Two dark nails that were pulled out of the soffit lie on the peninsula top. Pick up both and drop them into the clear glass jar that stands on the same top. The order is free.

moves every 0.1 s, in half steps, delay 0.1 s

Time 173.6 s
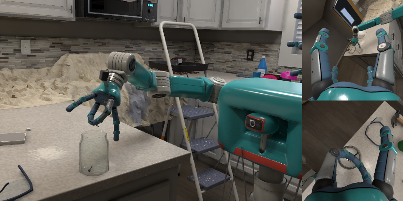C513 R464560440471572437436535569000t500495611i580500620m500506611r420500620e511547534 L594504441404508527527497596126t500573623i573500623m500427623r427500623e699539399

Rt500498500m500502500
Rt500497500m500503500
Rt500495500m500505500
R502494501t500488500i508500495m500512500r492500495
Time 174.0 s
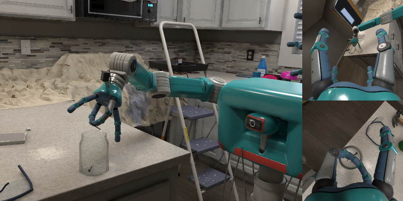C513 R465560440471572437436535569000t500494611i580500620m500507611r420500620e510547534 L594504441404508527527497596126t500573623i573500623m500427623r427500623e699539399

R503486502t500481501i511500493m500519500r489500493
R505476506t500479502i511500493m500521502r489500493
R508458513i510500493r491500494
R512444521t500493500r493500495
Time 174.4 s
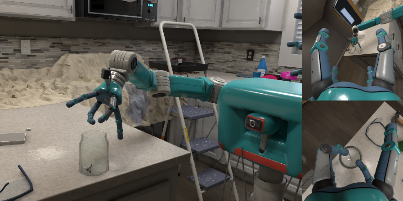C513 R466558440471572437436535569034t500476612i589500614m500523611r411500614e510546535 L594504441404508527527497596126t500573623i573500623m500427623r427500623e699539399

R517438530i504500497
R518440536i502500498m500501500r498500498e489468532
R518440539e490470533
R520442540r499500499
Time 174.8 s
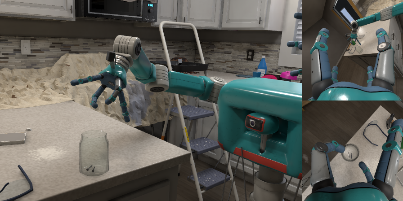C513 R468546446471572437436535569049t500469612i595500610m500531613r405500610e509540539 L594504441404508527527497596126t500573623i573500623m500427623r427500623e699539399

R518450536r497500497
R514454531
R512466521r497500497
R509478512
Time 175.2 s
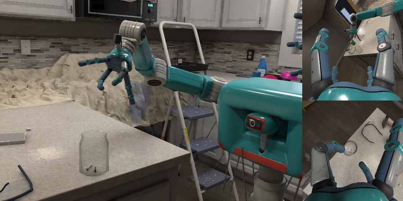C513 R471536453471572437436535569049t500469612i596500609m500531613r406500610e507536545 L594504441404508527527497596126t500573623i573500623m500427623r427500623e699539399

R504488505r498500498
hold
hold
hold
